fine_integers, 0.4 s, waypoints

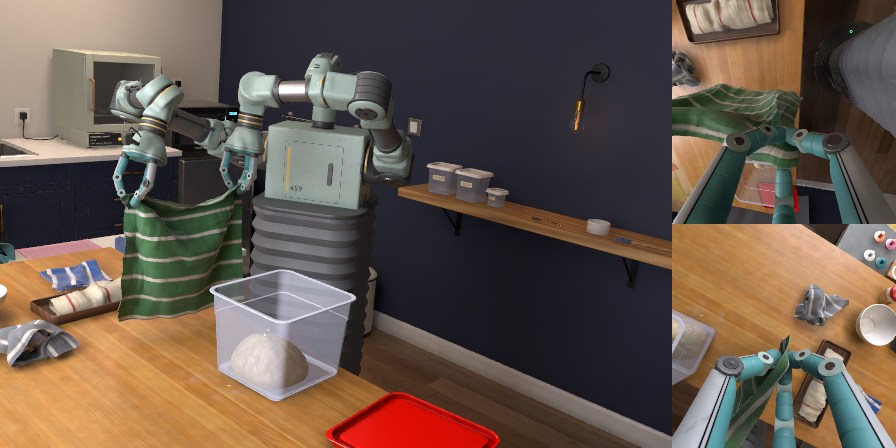R 610 -266 1220, 39 -8 -92, -49 -86 -14, 1, tips 0 -12 145, 6 3 144, -5 4 143. L 370 -118 1221, 14 -8 -99, -99 2 -15, 0, tips 0 8 144, 6 -1 143, -8 -5 144. Base. Camera 1901 460 1579, -95 -20 -25, -23 97 9
61008,-26600,122000,-29332,8187,-6329,66,0,-1177,14505,577,347,14376,-539,362,14343,36957,-11830,122137,-21548,22118,-2501,21,0,840,14406,633,-54,14320,-832,-471,14398,0,0,0

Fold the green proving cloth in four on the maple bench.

59336,-27837,121573,-29333,8178,-7636,0,0,-252,14038,-474,-231,13722,449,-226,13727,35170,-12954,121670,-21601,22182,-2249,0,0,87,14002,-461,269,13695,368,227,13693,-17,4,1
